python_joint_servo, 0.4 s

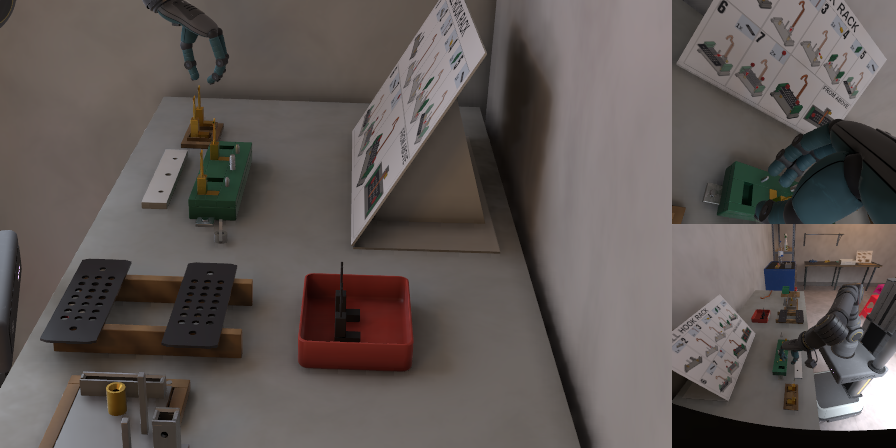R joints -6 20 45 79 -54 89 94, 469 200 132, 4 -4 -100, 73 -68 5, 22, tips 12 22 105, 20 56 105, 5 57 105. Torso joints 393. Base. Camera 320 -1296 602, 21 88 -43, 97 -22 3
arm.servo_j([-0.097, 0.350, 0.789, 1.386, -0.944, 1.553, 1.648])
arm.gripper.move(0.022)
arm.move_thumb(0.012, 0.022, 0.105)
arm.move_index(0.020, 0.056, 0.105)
arm.move_middle(0.005, 0.057, 0.105)
torso.move(0.393)
base.move(0.000, 0.000, 0.000)

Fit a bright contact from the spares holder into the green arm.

arm.servo_j([-0.280, 0.496, 0.774, 1.293, -1.021, 1.630, 1.778])
